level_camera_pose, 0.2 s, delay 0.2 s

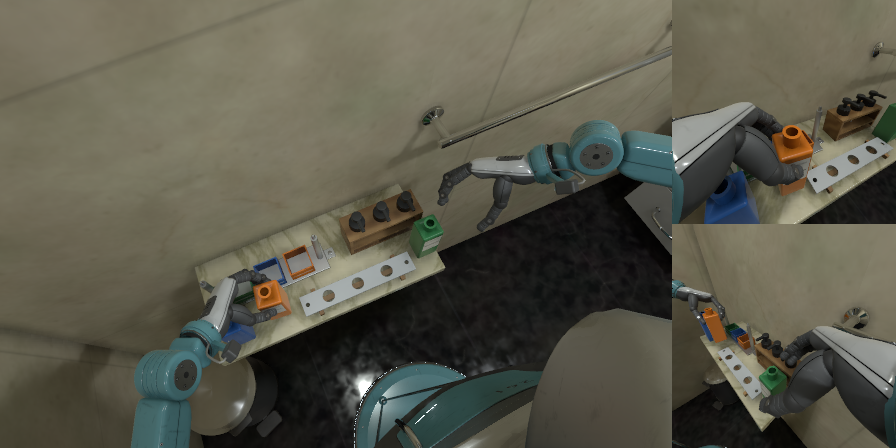R 182 673 310, -42 77 -48, -75 0 66, 67, tips 15 6 124, 21 87 126, 4 88 125. L -183 725 171, 61 77 19, 31 0 -95, 40, tips 14 -18 124, 21 -73 126, 4 -74 125. Base. Camera 859, -7 92 40, 100 7 0
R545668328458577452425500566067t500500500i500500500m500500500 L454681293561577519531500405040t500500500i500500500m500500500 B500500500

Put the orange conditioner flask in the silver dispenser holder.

L460676311559577523536500407026t503477495i499515497m500508498
